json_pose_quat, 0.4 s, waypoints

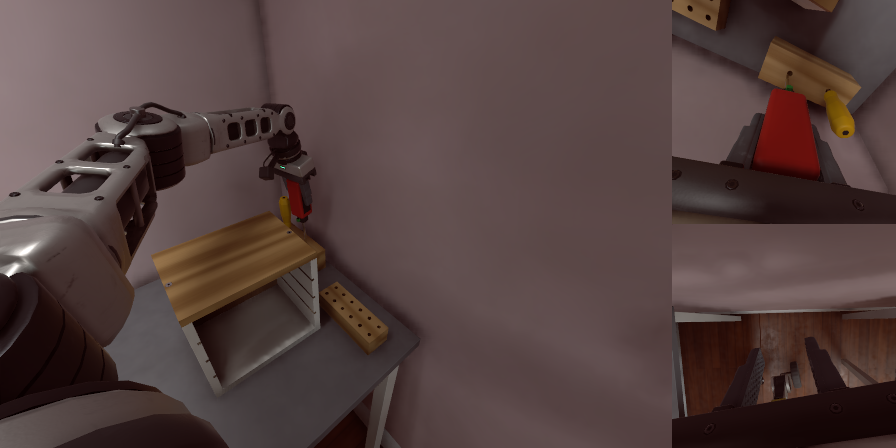R 367 -241 1090, 30 0 -95, 0 -100 0, 45. L 552 530 993, 22 -1 -97, -1 100 -1, 42. Base. Head 39 35. Camera 108 55 1361, 64 51 -57, 63 -78 0
{"right": {"position": [0.367, -0.241, 1.090], "rotation": [0.001, -0.988, -0.002, -0.153], "gripper": 0.045}, "left": {"position": [0.552, 0.530, 0.993], "rotation": [0.112, -0.006, 0.994, -0.004], "gripper": 0.042}, "base": [0.000, 0.000, 0.000], "head": [0.679, 0.613]}

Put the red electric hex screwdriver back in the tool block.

{"right": {"position": [0.367, -0.241, 1.089], "rotation": [0.001, -0.988, -0.002, -0.152]}, "left": {"position": [0.554, 0.531, 0.988], "rotation": [0.109, -0.005, 0.994, -0.001], "gripper": 0.032}, "head": [0.677, 0.613]}
